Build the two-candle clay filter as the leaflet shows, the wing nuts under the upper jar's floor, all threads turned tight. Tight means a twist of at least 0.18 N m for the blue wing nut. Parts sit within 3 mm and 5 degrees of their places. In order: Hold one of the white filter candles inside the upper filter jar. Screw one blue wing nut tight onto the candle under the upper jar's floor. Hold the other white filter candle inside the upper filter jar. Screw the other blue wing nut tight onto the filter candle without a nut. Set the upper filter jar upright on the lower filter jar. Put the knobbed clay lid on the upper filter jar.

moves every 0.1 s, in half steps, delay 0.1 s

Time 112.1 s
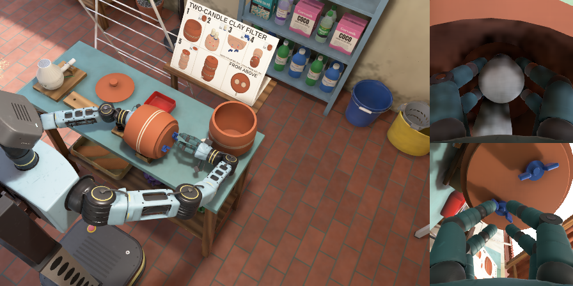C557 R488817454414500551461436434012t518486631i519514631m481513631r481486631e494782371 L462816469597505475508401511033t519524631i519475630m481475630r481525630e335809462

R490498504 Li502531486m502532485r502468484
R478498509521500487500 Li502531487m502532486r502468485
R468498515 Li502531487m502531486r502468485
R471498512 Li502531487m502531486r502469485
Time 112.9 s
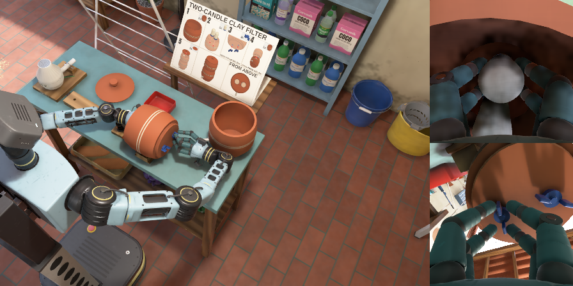C557 R483817457414500551452466419012t518486631i519514631m481515631r481486631e494783370 L462816469597505475508401512033t519524631i519475631m481475630r481525630e335809462

Li502530487m502531486r502469486
R497496500497500503500t500504500i500495500r500505500 Li502531487m502531486r502469486
R496498498484500509500 Li502531487m502531486r502469486
R496498498466500519500t500505500 Li502531487m502531486r502469486
R496498498450500528500t500499500i500495500m500499499r500505500 Li502531487m502531486r502469486
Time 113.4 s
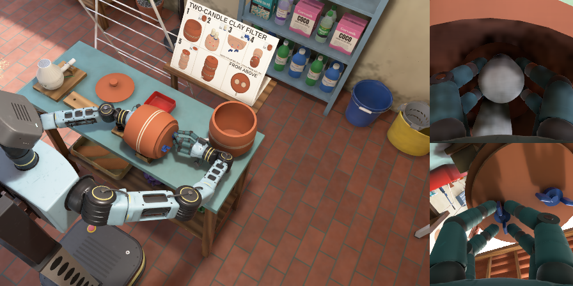C557 R483817457414500551453458422007t518487632i519510631m481516632r481490631e494783370 L462816469597505475508401512033t519524631i519475631m481475630r481525630e335809462

R496498498446500532500i500495500r500505500 Li502531487m502531486r502469486
R494496500456500526500i500495500 Li502531487m502531486r502469486
R494496500t501510496i500492496m500486495r500507496 Li502531487m502531486r502469486
Rt501523490i500477485m500468485r500523485 Li502531487m502531486r502469486
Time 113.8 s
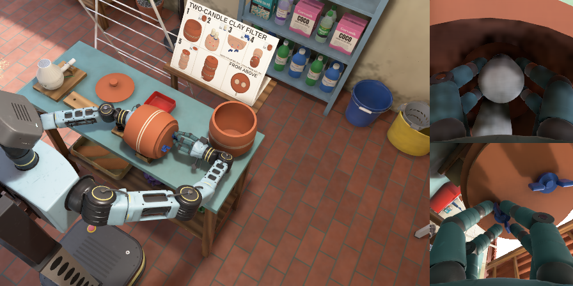C557 R483817457414500551461435435005t518483632i519504631m481519632r481495630e494782370 L462816469597505475508401512033t519524631i519475631m481475630r481525630e335809462

Rt501533481i500466471m500455470r500534471 Li502531487m502531486r502469486
Rt500534479i500466469m500454466r500532471 Li502531487m502531486r502469486
Ri500467470m500455467r500531473 Li502531487m502531486r502469486
R499498499500500500500t500526486i500473479m500464478r500524481 Lt499487497i502524492m502524491r502476491
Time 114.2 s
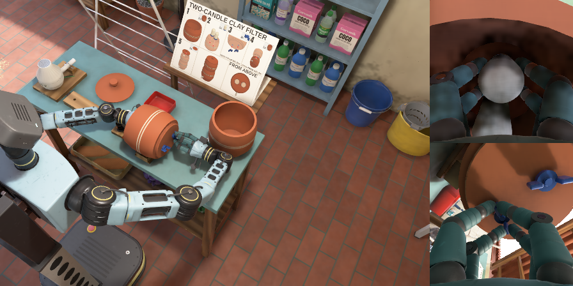C557 R483817457414500551462434436000t518486631i519501628m481516631r481500627e494782370 L462816469597505475508401512033t519524631i519475631m481475630r481525630e335809462

R499498499509500495500t500509497i500490494m500487495r500509495 Lt500496499i501508498m501508498r501492498
R500498497518500490500t501499500i500501500m500501500r500499500 Lt500501500i500499500m500499500r500501500
R500498497521500487500t500496500i500503500m500504500r500497500e501496504 Lt500503500i500497500m500497500r500503500
R500498497521500487500t500494500i500504500m500506500r500496500 Lt500505500i500496500m500496500r500505500
R500498497515500490500t500484500i500523501m500516500r500476502 L497500500t500512500i500490500m500490500r500512500
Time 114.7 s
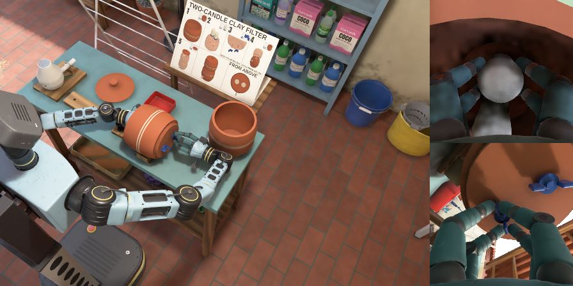C557 R483817457414500551459441430005t518484631i519505629m481518631r481497628e494782370 L462816469597505475508401511039t519527631i519472631m481472631r481527630e335809463

R502498496t500489500i500528500m500510499r500471501 L494500502t499511500i500489500m500488500
R507498493i500522501r500477502 L487500506t499507500i500492500m500492500r500507500
R512498489i500509501r500490501 L477498510i500497500m500497500
R522498483i500501501 L461498519
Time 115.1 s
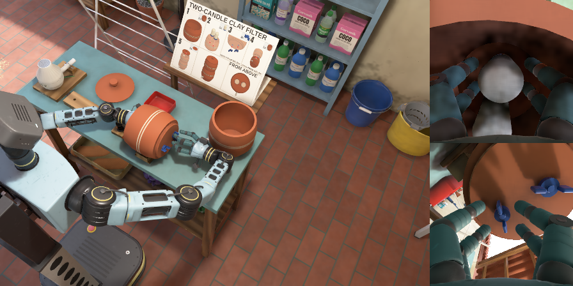C557 R485817456414501551456447428041t518472631i519529630m481529631r481472630e495782370 L461816470597505474508401511059t518537631i519462631m481462631r481536630e334809463

R530496476499500499500 L449498527i500501500m500501500
R532496464486502491500i500499500m500499500 L439494530504500507500
R530492452473502479500 L435490529509500516500
R529490445459504466500 L431484524514500525500
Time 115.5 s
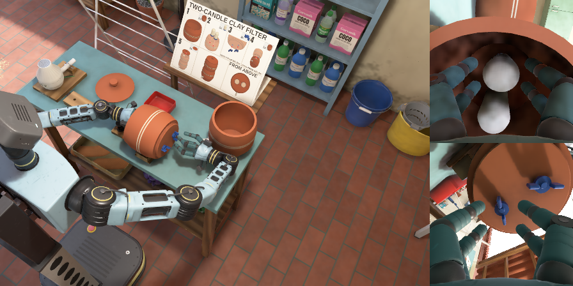C557 R489817452414504551455445430040t518472631i519529631m481528631r481472631e496779367 L454816474596507475510401510058t518537631i519463631m481462631r481536630e326807465

R529486442453504456500 L432480523517500528500
R533480447449508449500 L432478526518500529500
R537472451451510445500 L432476531517502528500
R546458459454512439500 L426468525513510515500
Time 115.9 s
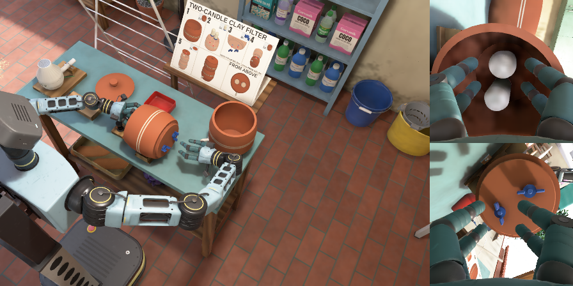C557 R494815444421537549440441446040t518472631i519528631m481528631r481472631e500767354 L443813478594524476525403501058t518537631i519463631m481463631r481537630e316795473

R553446466460514437500 L425456515509522498500
R560434474467518433500 L442438492504534480500
R563426481473522433500 L466420474498542467500
R568422483479526431500 L496414471492542464500
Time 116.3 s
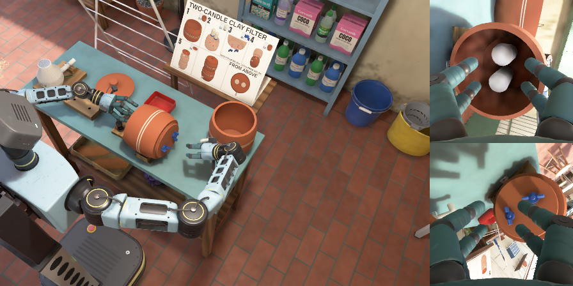C557 R503808438443571542418456464040t518472631i519528631m481528631r481472631e500758346 L433806480591525467524403494058t518537631i519463631m481463631r481537630e310793473

R570420483481528431500 L514422477489536467500
R570424483484530431500 L516444485490524477500e547512504
R569428479486530430500
R565436474486530430500
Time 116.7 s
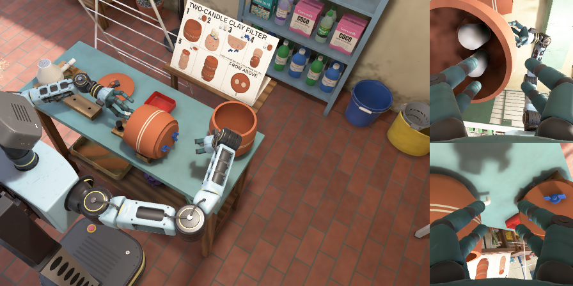C557 R516797435480590539403486481040t518472631i519528631m481528631r481472631e499753341 L434795476586509450508400496058t518537631i519463631m481463631r481537630e317795473

R564444470486530430500 L499494499
R563454465483530435500
R557462465482528441500
R541474474484520458500
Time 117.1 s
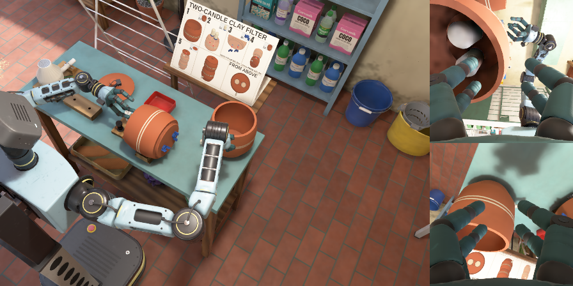C557 R527788430520593532402522497040t518472631i519528631m481528631r481472631e498752339 L435794476586507449506400497058t518537631i519463631m481463631r481537630e318795473

hold
hold
hold
hold
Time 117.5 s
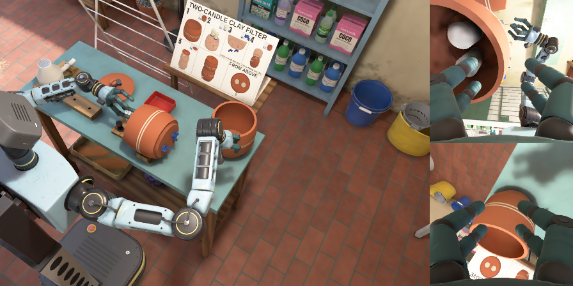C557 R532786427535591525406535502040t518472631i519528631m481528631r481472631e498751340 L435794476586507449506400497058t518537631i519463631m481463631r481537630e318795473

hold
hold
hold
R496500498
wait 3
L512498489t500494500i500506500m500506500r500494500
L530496479t500488500i500512500m500512500r500488500
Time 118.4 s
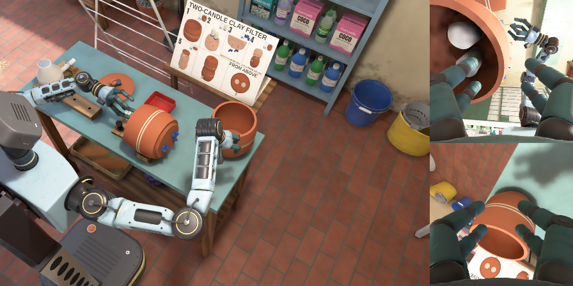C557 R531786427535591524406535502040t518472631i519528631m481528631r481472631e498751340 L435794476586507449506400497058t518537631i519463631m481463631r481536630e318795473

L553494466t500488500i500512500m500512500
L569494457t500496500i500506500m500506500r500494500
L575492455501500499500t500486496i500522494m500522494r500479494
L572492455t500496499i500507498m500507498r500494499
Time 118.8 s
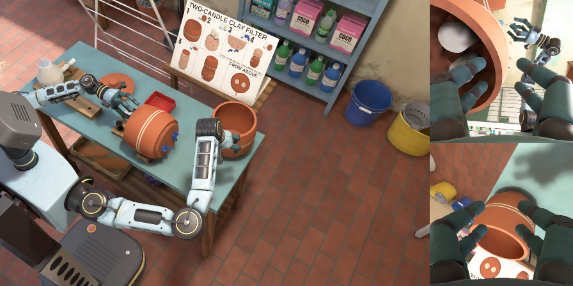C557 R531786427535591524406535502040t518472631i519528631m481528631r481472631e499751340 L443793471586507449506400497037t518526631i519474631m481473631r481526631e325796473

L560492460t500486496i500521493m500521493r500480494
L547494469500500500500t500505503i500492503m500493503r500507503
L528496480t500505502i500491503
R497498500 Li500486504m500487504
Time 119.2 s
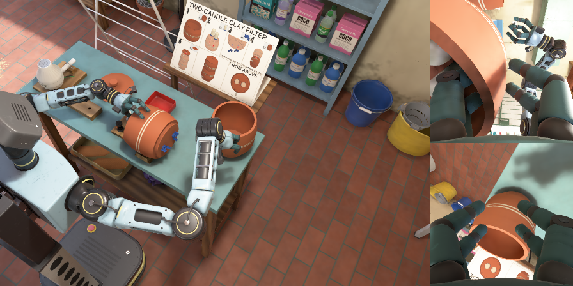C557 R531786427535591524406535502040t518472631i519528631m481528631r481472631e498751340 L453793465585507448506400496017t518518630i519485629m481486628r481515628e333797473

Li500493502
Li500498500m500497500
hold
Lr500501500
